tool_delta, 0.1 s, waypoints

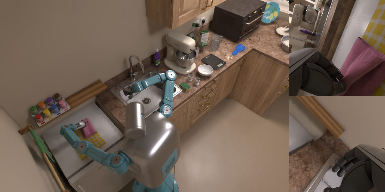R -210 1277 1125, -6 100 7, -69 -9 72, 36, tips 15 21 124, 21 72 125, 4 73 125. L -630 1489 976, -17 89 42, -81 12 -58, 1, tips 15 -40 124, 21 -57 125, 4 -56 125. Base. Camera 2399, -5 75 66, 100 6 0

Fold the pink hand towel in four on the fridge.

R500500500500500501499t500500500i500499500m500500500 L496476483499500500499t500494498i500506498m500503498
